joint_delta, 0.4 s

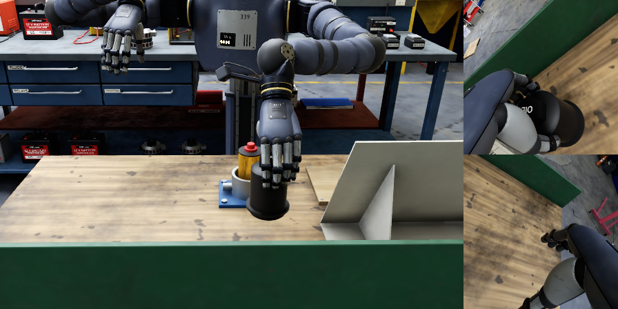R joints 91 54 -66 127 -110 97 -113, 473 -190 289, 0 0 -100, 100 0 0, 96, tips 15 -12 123, 21 106 124, 4 106 125, -13 107 122, -28 104 102. L joints 81 28 -75 71 49 -75 55, 719 183 161, 0 0 -100, -98 -21 0, 64, tips 16 -9 125, 21 -87 125, 4 -88 125, -13 -81 122, -28 -84 109. Torso joints 724. Camera 1455 265 551, -88 -18 -43, -21 98 1

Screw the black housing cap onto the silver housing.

R500501500501500500500500 L524481506574462319704485t500465493i499519498m501513498r500503500
